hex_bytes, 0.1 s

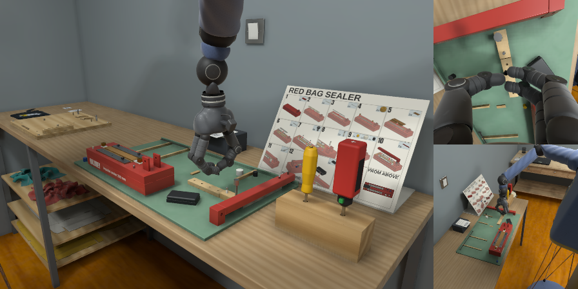R 0 329 809, 4 100 3, -87 5 -50, 0, tips 0 -12 159, 15 12 161, -15 8 159. Camera 406, 0 30 95, 100 0 0

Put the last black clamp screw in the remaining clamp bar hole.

7758527327F68007C5FFF800800800800800800800800800
